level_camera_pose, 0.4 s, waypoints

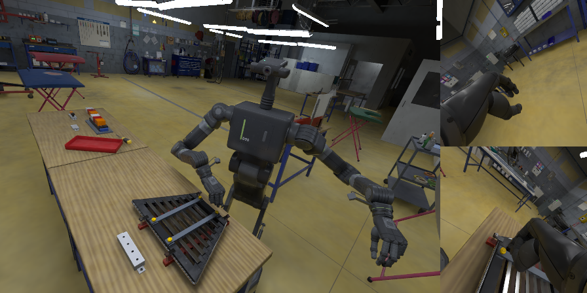R 86 633 721, 16 97 -17, 67 -23 -70, 0, tips 21 44 80, 17 47 124, 6 43 74, -10 40 67, -22 39 60. L 616 544 454, -8 93 -36, 19 37 91, 23, tips 16 -28 125, 24 -65 126, 6 -65 125, -10 -40 66, -22 -39 60. Base. Camera 1587, 7 43 90, 99 -15 0
R521658430516597483567477430000t500500500i500500500m500500500r500500500l500500500 L654636364492593464519537591023t500500500i500500500m500500500r500500500l500500500 B500500500

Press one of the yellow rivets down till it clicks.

R522663430517597482567475430000i499501501m500499500 L654636363492593464519537591023t500501500
